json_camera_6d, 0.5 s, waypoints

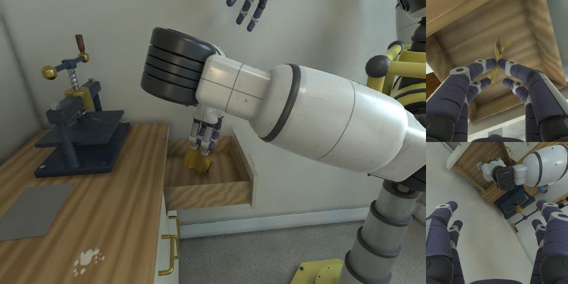R 87 -486 909, -56 77 30, -41 6 -91, 202, tips 29 -117 235, 29 116 235, -29 116 235, -29 -116 235. L -44 22 1081, -18 84 51, 33 -43 84, 1, tips 29 14 235, 29 -12 236, -29 -29 234, -29 30 234. Camera 1350, -1 -89 -46
{"right": {"position": [0.087, -0.486, 0.909], "rotation": [0.724, 0.630, -0.281, -0.408, 0.064, -0.911], "gripper": 0.202, "thumb": [0.029, -0.117, 0.235], "index": [0.029, 0.116, 0.235], "middle": [-0.029, 0.116, 0.235], "ring": [-0.029, -0.116, 0.235]}, "left": {"position": [-0.044, 0.022, 1.081], "rotation": [-0.926, -0.318, 0.205, 0.334, -0.434, 0.836], "gripper": 0.001, "thumb": [0.029, 0.014, 0.235], "index": [0.029, -0.012, 0.236], "middle": [-0.029, -0.029, 0.234], "ring": [-0.029, 0.030, 0.234]}}

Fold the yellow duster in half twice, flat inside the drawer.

{"right": {"position": [0.087, -0.486, 0.909], "rotation": [0.725, 0.630, -0.281, -0.410, 0.067, -0.909], "gripper": 0.202, "thumb": [0.029, -0.117, 0.235], "index": [0.029, 0.116, 0.235], "middle": [-0.029, 0.116, 0.235], "ring": [-0.029, -0.116, 0.235]}, "left": {"position": [-0.057, 0.026, 1.009], "rotation": [-0.948, -0.311, 0.065, 0.208, -0.452, 0.867], "gripper": 0.000, "thumb": [0.030, 0.005, 0.232], "index": [0.029, 0.001, 0.230], "middle": [-0.029, -0.034, 0.235], "ring": [-0.029, 0.034, 0.235]}}
